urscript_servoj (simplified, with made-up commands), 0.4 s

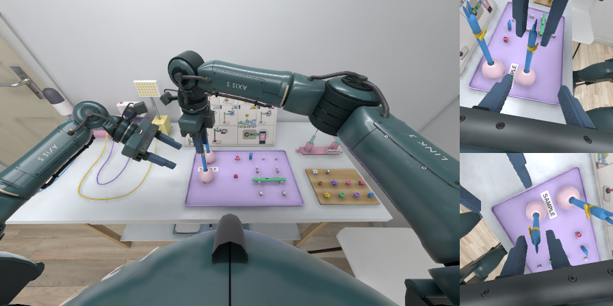R joints 93 -2 -85 73 -89 96 -4, 452 86 176, 0 -1 -100, 98 -18 0, 30. L joints 38 54 -31 107 -74 79 -53, 431 169 154, 1 -76 -65, -100 -1 0, 70. Torso joints 362. Base. Head 0 46. Camera 110 0 492, 70 0 -72, 0 -100 0
right: servoj([1.6166, -0.0373, -1.4785, 1.2795, -1.5529, 1.6759, -0.0689])
right: rq_move(185)
left: servoj([0.6719, 0.9364, -0.5483, 1.8661, -1.2977, 1.3753, -0.9186])
left: rq_move(93)
set_torso([0.362])
set_base([0.000, 0.000, 0.0000])
set_head([0.0003, 0.7989])

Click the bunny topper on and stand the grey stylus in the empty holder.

right: servoj([1.6815, 0.0083, -1.4089, 1.3199, -1.4937, 1.7259, -0.0601])
right: rq_move(115)
left: servoj([0.6730, 0.9354, -0.5491, 1.8662, -1.2987, 1.3756, -0.9172])
